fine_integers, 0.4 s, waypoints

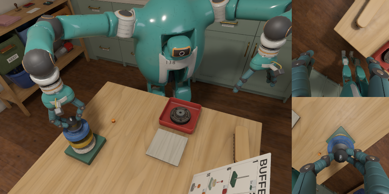R 449 -494 185, 0 0 -100, 21 -98 0, 27, tips 0 -22 145, 12 21 146, -12 21 146. L 445 199 151, 1 0 -100, 0 -100 0, 126, tips 0 75 145, 12 -74 147, -12 -74 147. Base. Camera 919 -295 690, -70 10 -71, 21 97 -8
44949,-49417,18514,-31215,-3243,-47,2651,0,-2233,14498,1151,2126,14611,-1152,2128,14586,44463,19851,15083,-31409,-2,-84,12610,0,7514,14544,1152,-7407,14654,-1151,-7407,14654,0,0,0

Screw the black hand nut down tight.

45097,-49424,18513,-29188,11539,-72,1188,0,-1132,14188,1151,1371,14394,-1152,1415,14382,44474,19840,15044,-31408,-1,-76,12610,0,7516,14543,1151,-7410,14652,-1152,-7410,14652,9,-14,3
